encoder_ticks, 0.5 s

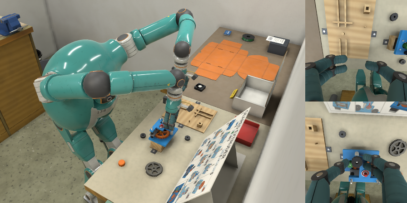R joints 139 33 -103 81 123 -75 146, 500 38 971, -1 0 -100, 20 -98 0, 30, tips 0 -24 146, 12 23 146, -12 23 147. L joints 128 83 -89 122 -69 85 -19, 414 217 985, 0 0 -100, 11 -99 0, 36, tips 0 27 129, 12 -25 131, -12 -26 130. Torso joints 409. Base. Camera 937 -682 1783, -46 62 -64, 80 61 1
3634,2429,877,2967,3446,1193,3704,30,0,-24,146,12,23,146,-12,23,147,3506,2995,1034,3441,1258,3015,1831,36,0,27,129,12,-25,131,-12,-26,130,409,0,0,2048

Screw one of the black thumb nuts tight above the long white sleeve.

3569,2445,983,2976,3360,1129,3065,30,0,-24,145,12,23,146,-12,24,147,3507,2995,1035,3441,1258,3016,1831,36,0,27,129,12,-25,130,-12,-26,130,409,0,0,2048
